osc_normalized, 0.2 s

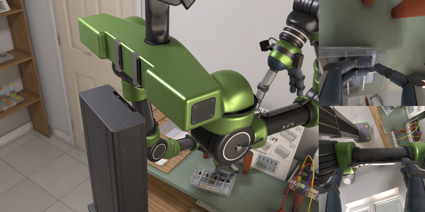R 245 -237 1645, 0 0 -100, 100 0 0, 126, tips 0 -75 146, 12 74 147, -12 74 147. L 536 175 888, 20 -28 -94, 54 -77 34, 8, tips 0 14 129, 12 -12 131, -12 -12 130. Base. Camera -432 -760 2128, 45 72 -54, 85 -53 0

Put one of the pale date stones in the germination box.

[0.000, 0.000, 0.000, 0.000, 0.000, 0.000, -1.00, 0.000, 0.000, 0.000, 0.000, 0.000, 0.000, 0.000, 0.000, 0.000, 0.000, 0.000, 0.000, 0.000, 0.000, 0.000, 0.82, 0.000, 0.000, 0.000, 0.000, 0.000, 0.000, 0.000, 0.000, 0.000, 0.000, 0.000, 0.000]
